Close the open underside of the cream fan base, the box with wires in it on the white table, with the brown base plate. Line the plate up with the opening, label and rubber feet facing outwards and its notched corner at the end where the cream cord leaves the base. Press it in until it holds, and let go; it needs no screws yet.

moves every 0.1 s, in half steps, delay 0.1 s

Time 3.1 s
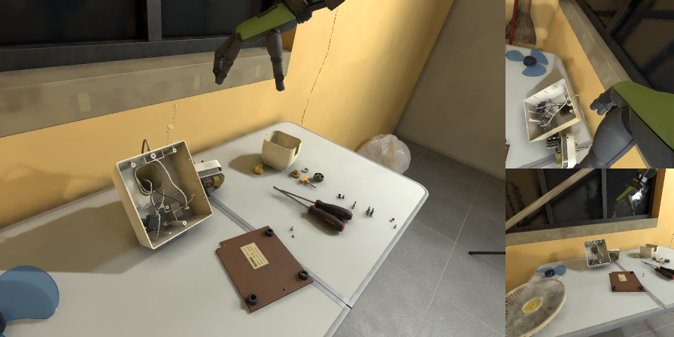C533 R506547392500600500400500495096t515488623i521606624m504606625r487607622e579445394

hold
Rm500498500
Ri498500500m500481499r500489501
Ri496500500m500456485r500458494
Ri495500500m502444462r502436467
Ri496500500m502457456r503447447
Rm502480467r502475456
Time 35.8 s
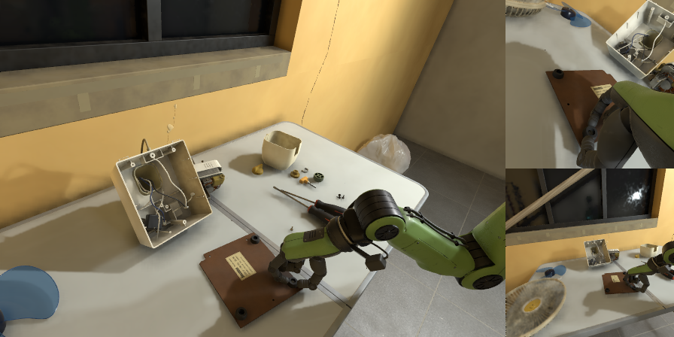C533 R539628341498599487403501525007t518531607i520562609m506543565r490541557e631609350

R499470498m500501498r500501499
R500468500
R500466500
R503470500
R503482500500500500500
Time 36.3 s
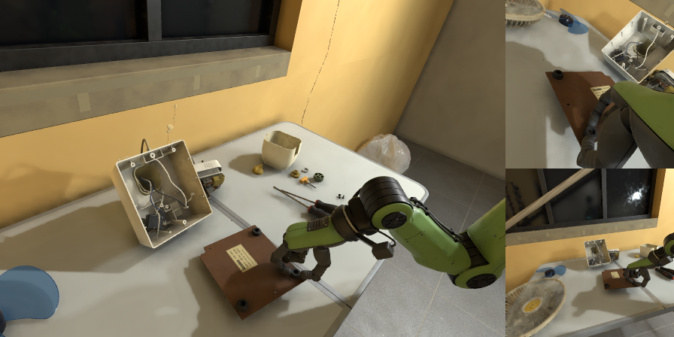C533 R538620340498599488403501526007t518531606i520562609m506544563r490543556e627609350

hold
hold
R498500501501500502500
R489496506502498506500
R480494510506496511500
R467490516509494518500
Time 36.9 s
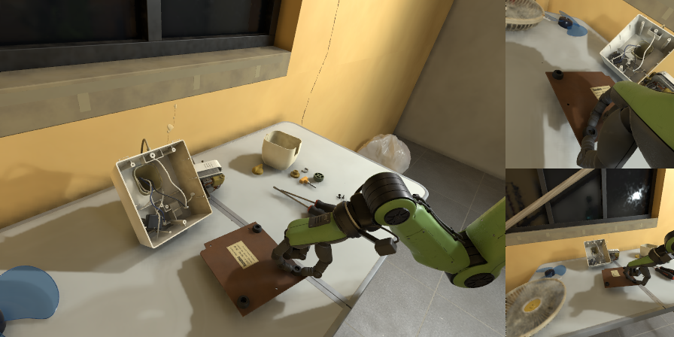C533 R538619341497599488403500525007t518531606i520562609m506544563r490543556e626608350

R456488522511492524500
R448484528515490529500t501514493i501483489m500501500r500501499
R445482530517488532500
R443482532519486534500
R443482532519488534500
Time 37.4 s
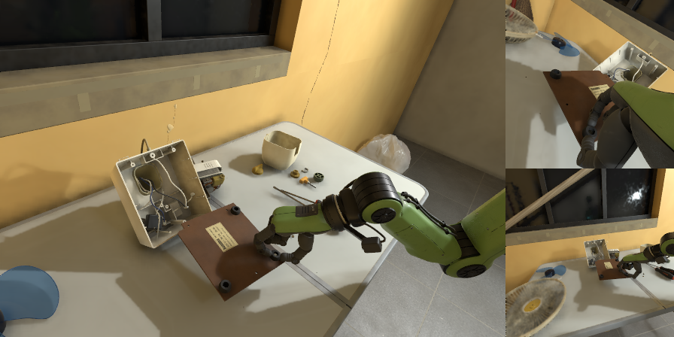C533 R526615347477597498404478516007t518531606i522562609m506545563r490543556e625608356

R448482531517488532500
R448482531520488532500
R451482531520488532500
R452482533520488532500
R454486536520488532500
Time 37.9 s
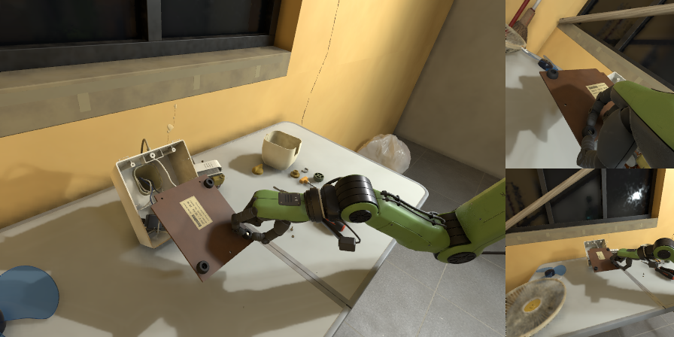C533 R511611355451587510413451499007t518531607i522561609m506545563r490543555e624606363

R454488536522488531500
R454492539522490531500t502514493i499483488
R455498540519492528500
R458508543517494522500
R460514539515498516500
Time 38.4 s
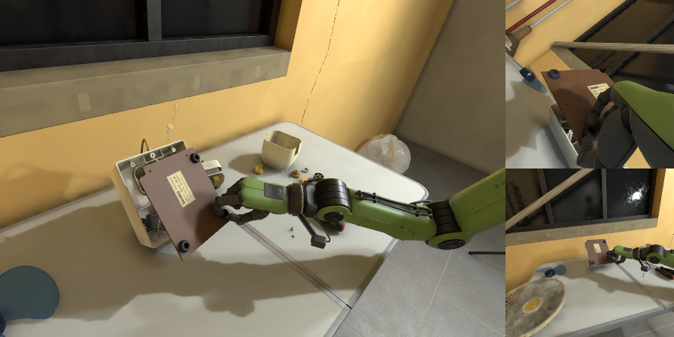C533 R499608365429568518429432481007t519531607i521561609m506545563r490543555e622603370

R466516532510500510500
R476514521
R489508511
hold
R500498500500500500500
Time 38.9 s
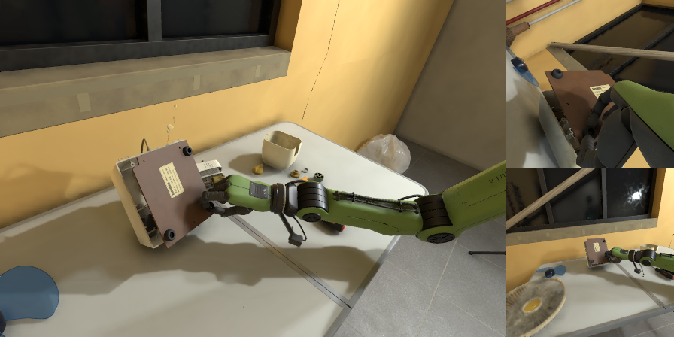C533 R492612372424561523435428475008t519531607i521561609m506545563r490543555e617602371

hold
R500500500
R497502502502500499500
R491504505504502499500
R489506506
R491508507504502499500t503514493
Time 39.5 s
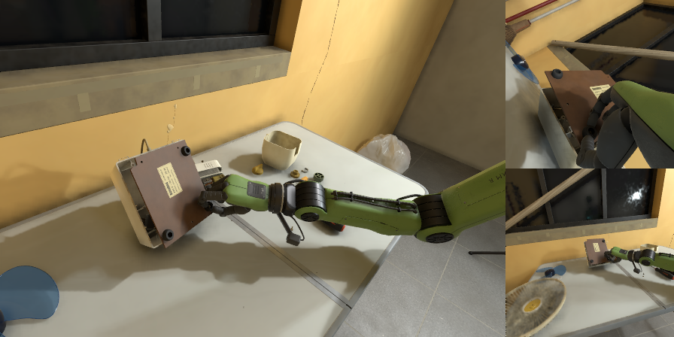C533 R491612373425561524434429474008t519531607i521561609m506545563r490543555e616601371

R493506508
R494502505
R495504504
hold
R501502502499502498500
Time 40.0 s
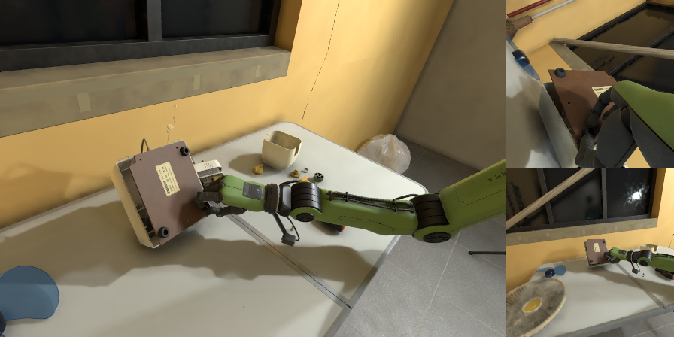C533 R489614375425561526434430473008t520531607i521561609m506545563r490543555e614601371

R501502502498502497500
R502502503496502498500
R501500502494500502500
R503498500492498506500
R501498502492498506500
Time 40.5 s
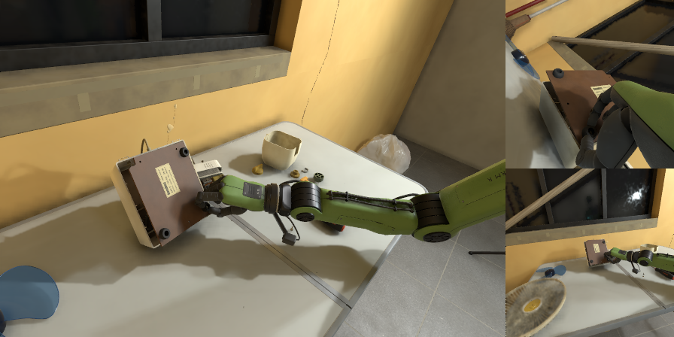C533 R490614375425562524433429476008t519531607i521561609m506545563r490543555e614601371

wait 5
R498498501
R498498501498500501500
hold
hold
R497500502499504496500
R494500502497506490500
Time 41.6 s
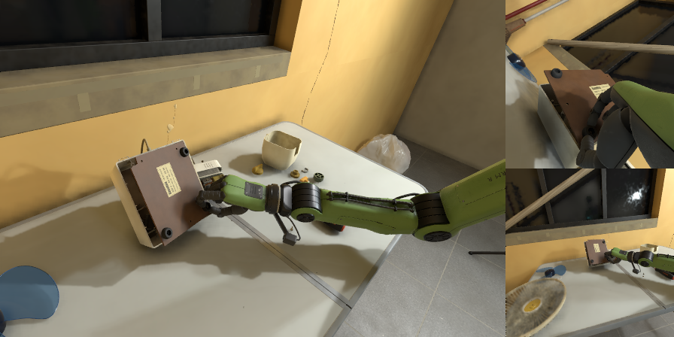C533 R490614375424561522435427478008t519531607i521561609m506545563r490543555e615601372

R493498501496506488500
R494498499496506488500
R497500500497506487500
R498500501497506487500
R498500501497506487500
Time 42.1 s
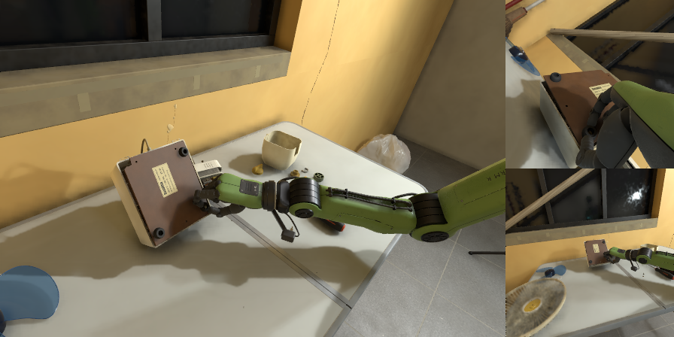C533 R489614375432569524427434483008t519531607i521561609m506545563r490543555e613600371

R500500500496506488500
R500500500497504492500
R500500500
hold
hold
